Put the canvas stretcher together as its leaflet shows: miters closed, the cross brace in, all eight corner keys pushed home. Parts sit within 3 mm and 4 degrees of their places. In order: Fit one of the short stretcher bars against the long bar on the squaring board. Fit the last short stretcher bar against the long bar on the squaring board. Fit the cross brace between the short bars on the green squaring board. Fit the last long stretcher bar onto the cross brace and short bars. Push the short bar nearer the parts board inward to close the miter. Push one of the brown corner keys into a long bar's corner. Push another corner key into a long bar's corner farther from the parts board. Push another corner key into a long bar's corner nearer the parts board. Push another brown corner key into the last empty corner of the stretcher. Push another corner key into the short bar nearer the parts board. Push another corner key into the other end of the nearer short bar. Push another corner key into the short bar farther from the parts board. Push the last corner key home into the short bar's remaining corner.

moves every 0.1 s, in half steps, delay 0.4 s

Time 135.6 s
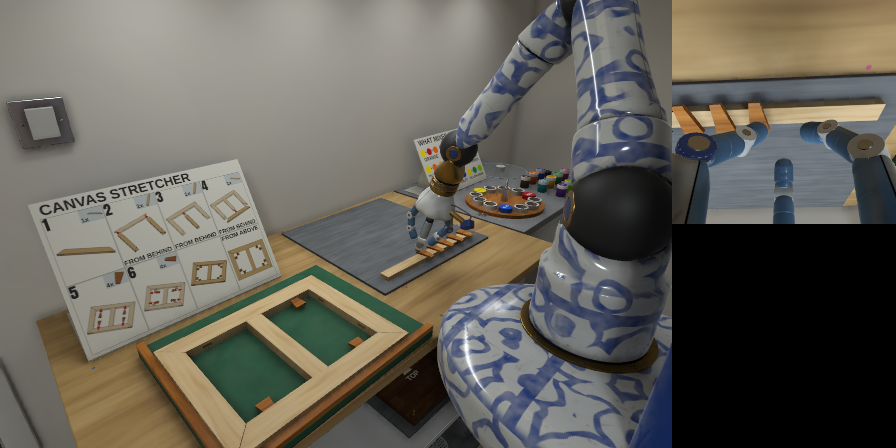C524 R555609470483596522402486484034t500475647i522513647m478512646e596483417

hold
R497518481
R494536466
R494536473
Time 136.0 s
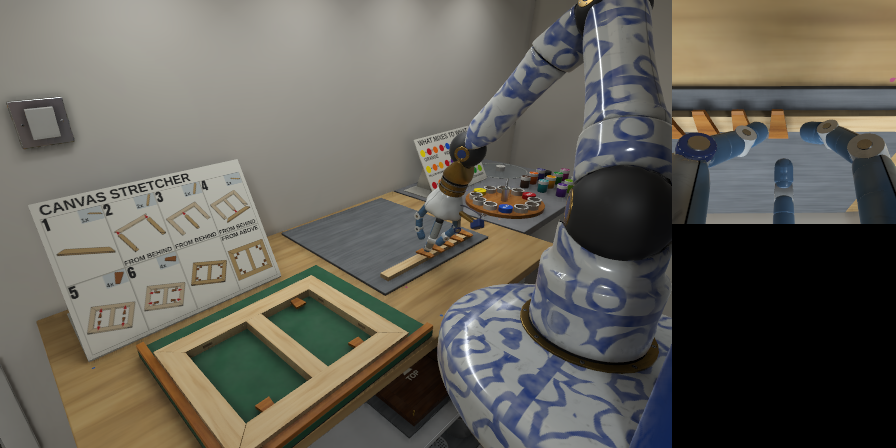C524 R558611472483596521403486481034t500475647i522513647m478512646e603487419

R496528491
R498516501
R498508504
R493502507e510510508
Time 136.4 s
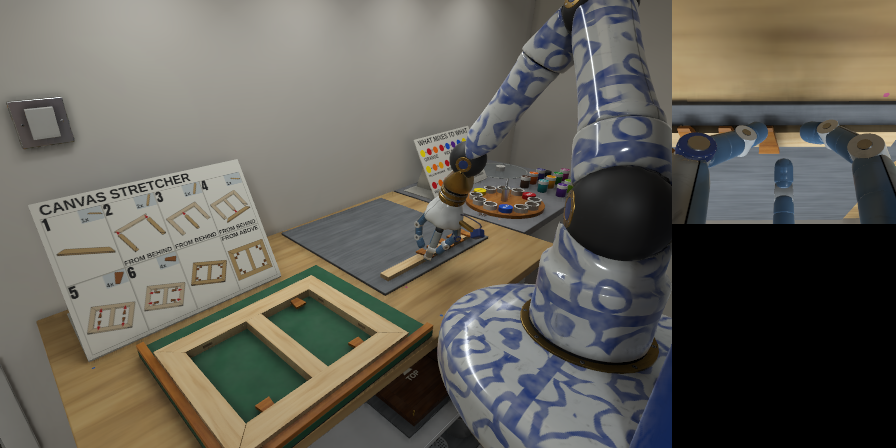C524 R558616467483596521403487481034t500475647i522513647m478512646e598486420

R491500511e512510507
R493498512e503506505
R491498508e501504504
R494500506e499504503
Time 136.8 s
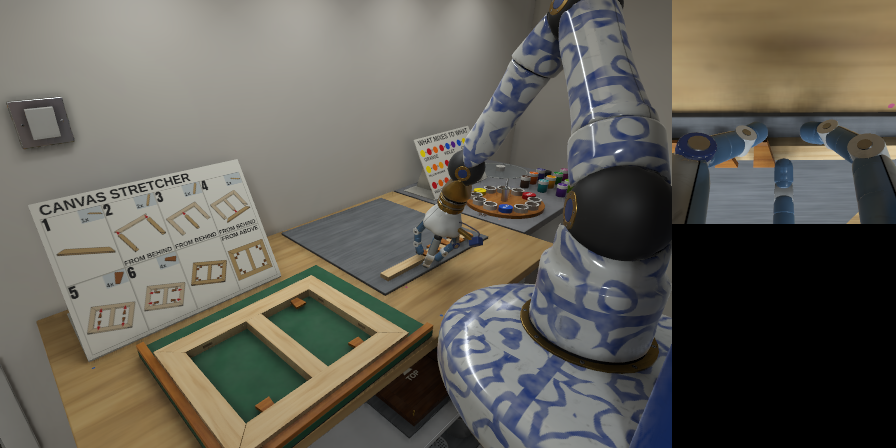C524 R557619467483596521403487481034t500475647i522513647m478512646e594488422

R499498503e502500499
R502486499e509492492
R503478501499500498500e515492490
R498482518489500491500e524518508
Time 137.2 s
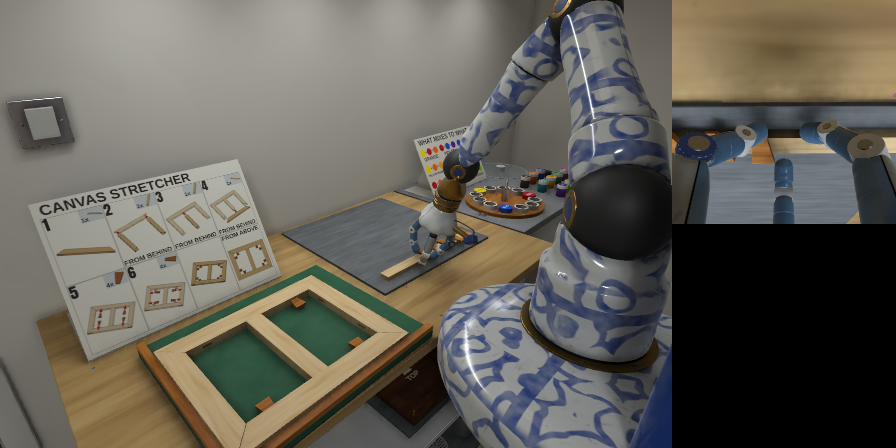C524 R555619470483596521403487481034t500475647i522513647m478512646e595489423

R491492537478500481500
R489502545473500477500
R489510541474500479500
R492514524484500487500
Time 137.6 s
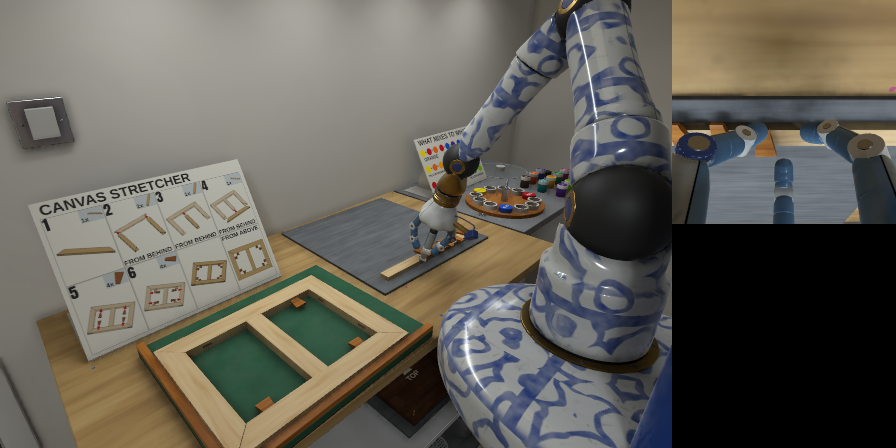C524 R556616470485597520402488482034t500475647i522513647m478512646e597488422

R496512508
R498506497
R496502493500500500500
R495500496
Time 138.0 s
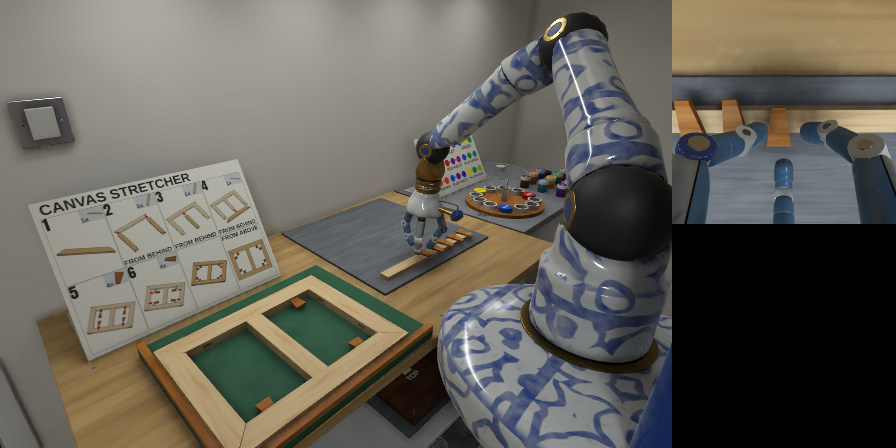C524 R554617478499600501402499483034t500475647i522513647m478512646e597500430

R496500498
hold
R500498500
R501494504
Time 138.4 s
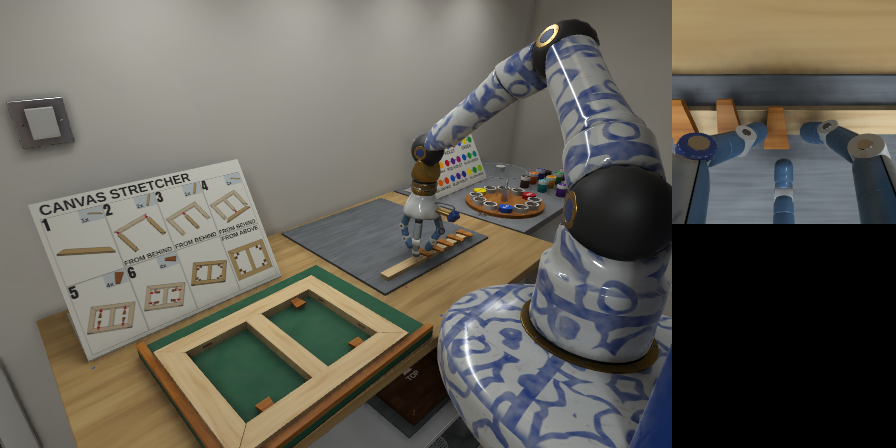C524 R553618478500600500402500483034t500475647i522513647m478512646e595502432

R502488511
R498490516
R493494519
R494498513
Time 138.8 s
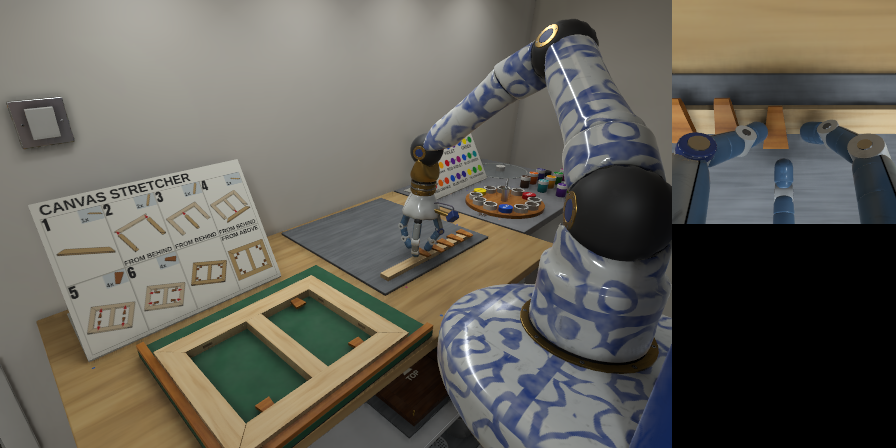C524 R553618478500600500402500482034t500475647i522513647m478512646e595502432

hold
R500500500
hold
R498502501
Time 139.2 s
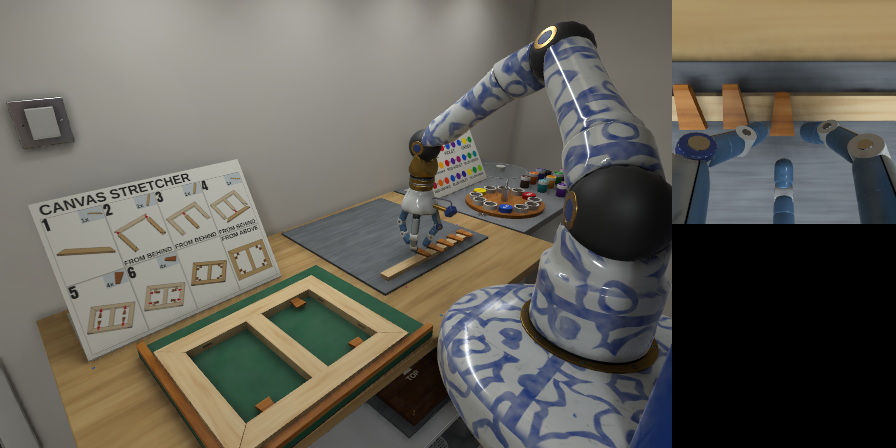C524 R552616481500600500402500483034t500475647i522513647m478512646e594503433

R499506503
R498512504
R498514504
R499514503
R500510500500502500500
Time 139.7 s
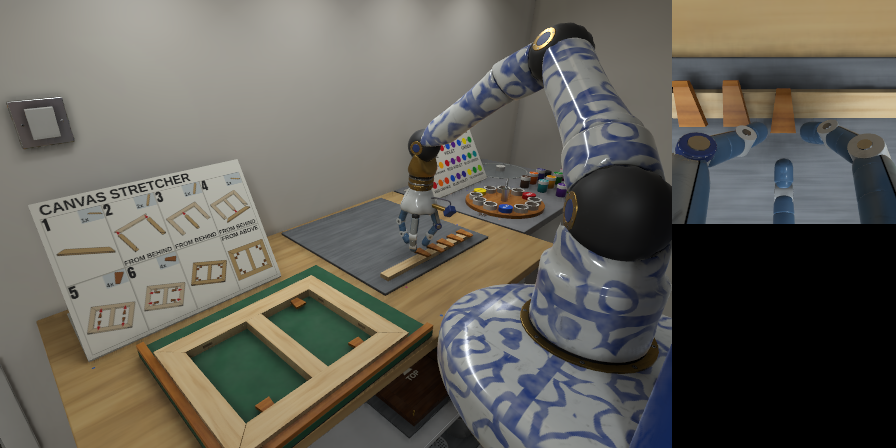C524 R552617482500600500402500483034t500475647i522513647m478512646e594503433

hold
hold
R500500500t500503500i497498500m502499500
Rt500505500i495497500m507496500
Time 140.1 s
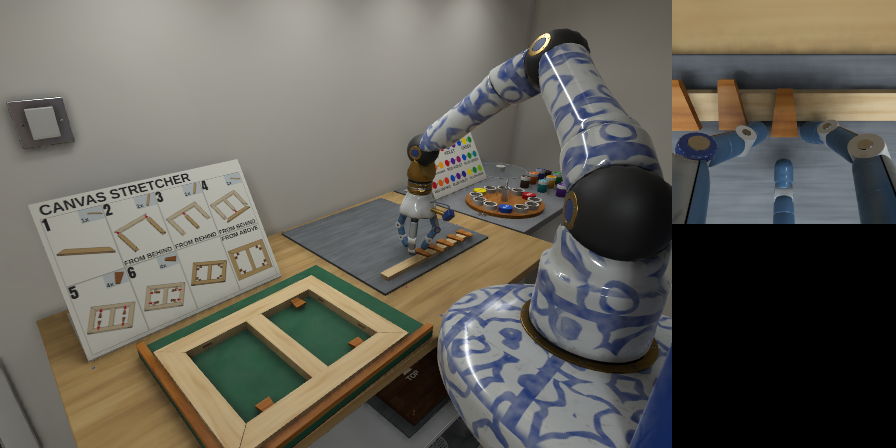C524 R552620482500600500402500483034t500475647i522513647m478512646e593505434

Rt500505500m509495500
Rt500505500i495497500m504498500
Rt500501499i498499499m502499499
Rt500504498i495496497m503498498
hold
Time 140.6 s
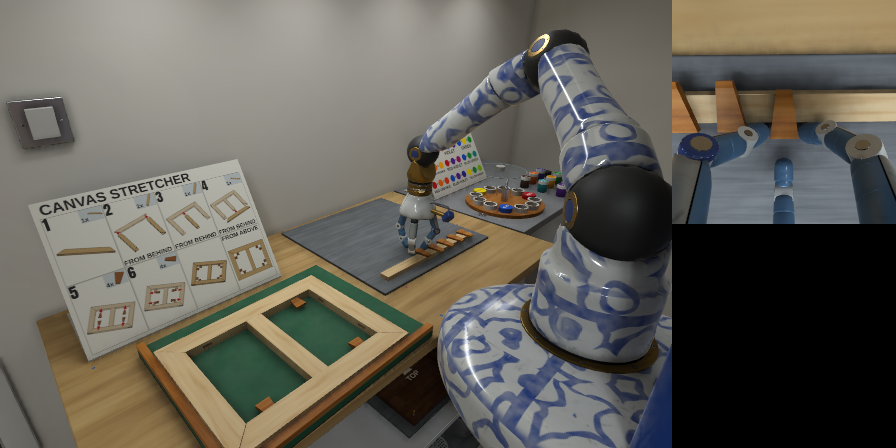C524 R552620482500600500401500483029t500477647i519511647m480511647e593506434

Ri496495498
hold
hold
R500484500
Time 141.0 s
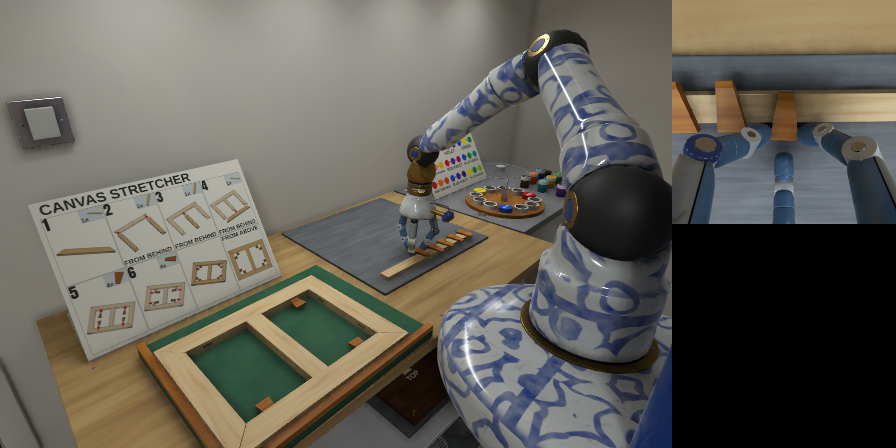C524 R551620482500600500401500483023t500479647i517511647m486508646e593506434

R496468498501502502500
R482458483505512504500
R465454466510526508500
R444456441516544513500e473424453
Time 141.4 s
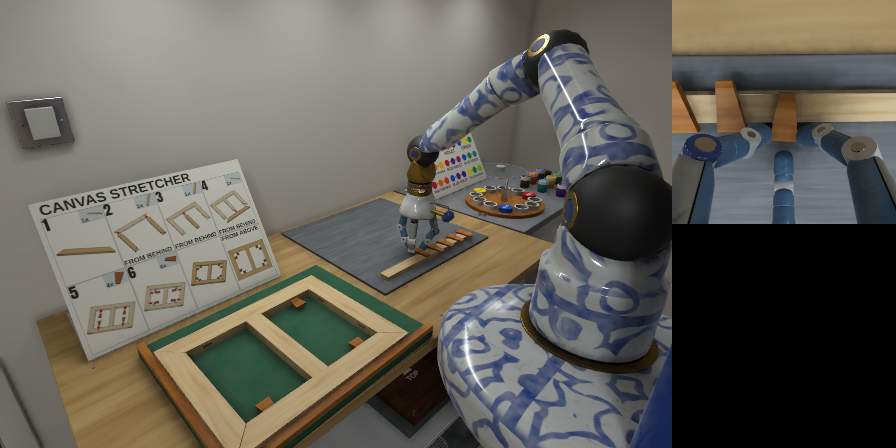C524 R551620482500600500401500483021t500479647i516511647m488507645e593506434

R430464424518556519500
R423472417514562524500
R422476415508566526500
R423480417501570526500i498494498
